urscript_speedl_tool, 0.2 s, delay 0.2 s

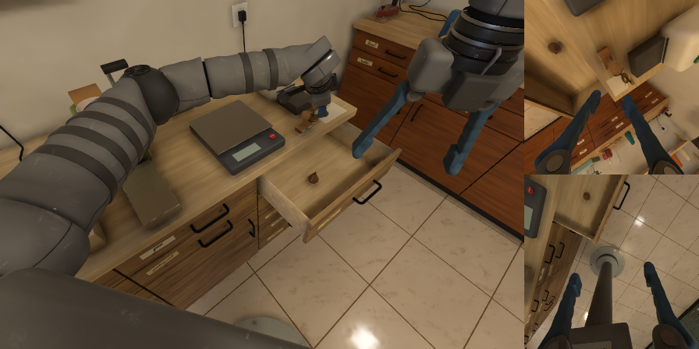R 223 268 253, 0 100 0, 97 0 -24, 124. L 183 427 622, 29 78 55, -13 -54 83, 44. Camera 1421, 0 78 63, 100 0 0

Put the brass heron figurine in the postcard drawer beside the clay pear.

speedl(in_tool([0.000, 0.000, 0.000, 0.00, 0.00, 0.00]), a=5) # right
rq_move(0) # right
speedl(in_tool([-0.009, 0.073, 0.060, -0.01, -0.12, -1.00]), a=5) # left
rq_move(164) # left
